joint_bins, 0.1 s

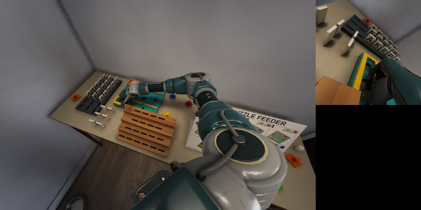R joints 61 41 -87 81 47 -38 28, 630 -141 47, 5 -7 -100, 89 45 1, 16, tips 15 25 125, 15 68 125, 6 44 74, -10 40 66, -21 39 59. Torso joints 759. Base. Head -34 54. Camera 114 -45 690, 48 -33 -82, -57 -82 0

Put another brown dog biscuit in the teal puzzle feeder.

131 131 129 132 131 124 127 45 128 128 128 128 129 128 128 128 128 128 128 128 128 128 128 128 128 128 128 128 128
